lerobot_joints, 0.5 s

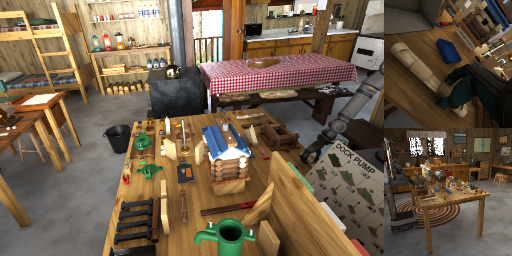R joints 111 45 46 140 -47 -6 -29, 277 -208 820, 0 1 -100, 100 0 0, 42, tips 12 12 104, 18 66 106, 3 66 105. Torso joints 579. Base. Camera 939 586 1545, -7 -87 -49, -99 12 -6
{"j1.pos": 111.0, "j2.pos": 45.2, "j3.pos": 46.4, "j4.pos": 140.2, "j5.pos": -47.3, "j6.pos": -6.4, "j7.pos": -29.3, "grip.pos": 52, "thumb_x.pos": 12.5, "thumb_y.pos": 12.1, "thumb_z.pos": 104.4, "index_x.pos": 17.9, "index_y.pos": 66.4, "index_z.pos": 105.7, "middle_x.pos": 3.3, "middle_y.pos": 66.3, "middle_z.pos": 105.0, "t1.pos": 578.8, "forward.pos": 0.0, "left.pos": 0.0, "turn_left.pos": 0.0}

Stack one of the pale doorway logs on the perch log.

{"j1.pos": 110.0, "j2.pos": 45.1, "j3.pos": 45.4, "j4.pos": 140.1, "j5.pos": -47.1, "j6.pos": -7.0, "j7.pos": -29.5, "grip.pos": 52, "thumb_x.pos": 12.5, "thumb_y.pos": 11.9, "thumb_z.pos": 104.4, "index_x.pos": 17.8, "index_y.pos": 65.9, "index_z.pos": 105.6, "middle_x.pos": 3.3, "middle_y.pos": 66.4, "middle_z.pos": 105.0, "t1.pos": 578.9, "forward.pos": 0.0, "left.pos": 0.0, "turn_left.pos": 0.0}
